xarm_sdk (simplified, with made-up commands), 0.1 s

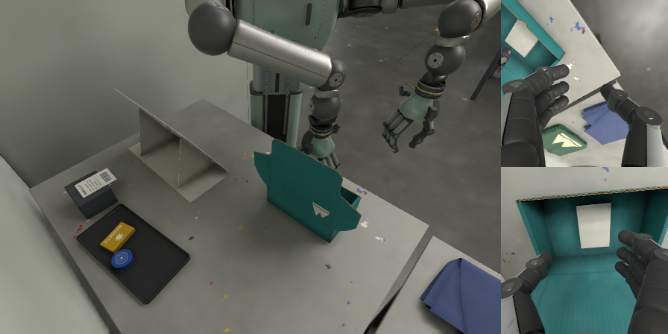R 426 72 947, 1 -1 -100, 69 73 0, 84, tips 0 -52 145, 23 49 146, 0 49 147, -23 49 147. L 433 309 1056, 9 -8 -99, -3 100 -8, 40, tips 0 30 145, 23 -28 146, 0 -28 146, -23 -28 146. Base. Camera 1036 -111 1583, -71 -1 -71, 1 100 -3
right.set_servo_cartesian([425.9, 71.7, 947.0, -179.9, 0.9, 136.7])
right.set_gripper_position(564)
right.move_thumb(0.0, -51.9, 144.7)
right.move_index(23.0, 49.4, 146.3)
right.move_middle(0.0, 49.5, 146.6)
right.move_ring(-23.0, 49.1, 146.6)
left.set_servo_cartesian([433.0, 309.3, 1055.5, -175.3, 4.7, -177.8])
left.set_gripper_position(271)
left.move_thumb(0.0, 30.2, 144.8)
left.move_index(23.0, -27.7, 146.2)
left.move_middle(0.0, -27.7, 146.2)
left.move_ring(-23.0, -28.3, 146.2)
base.move(0.0, 0.0, 0.0)

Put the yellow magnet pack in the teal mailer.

right.set_servo_cartesian([402.3, 43.5, 981.3, -179.7, 0.8, 136.8])
right.set_gripper_position(563)
right.move_thumb(0.0, -51.4, 144.7)
right.move_index(23.0, 49.8, 146.2)
right.move_middle(0.0, 50.2, 146.5)
left.set_servo_cartesian([433.0, 308.8, 1055.8, -175.4, 4.8, -177.8])
left.set_gripper_position(273)
left.move_thumb(0.0, 30.0, 144.4)
left.move_index(23.0, -27.8, 146.2)
left.move_middle(0.0, -28.3, 145.9)
left.move_ring(-23.0, -28.4, 146.1)
base.move(0.1, 0.0, 0.0)
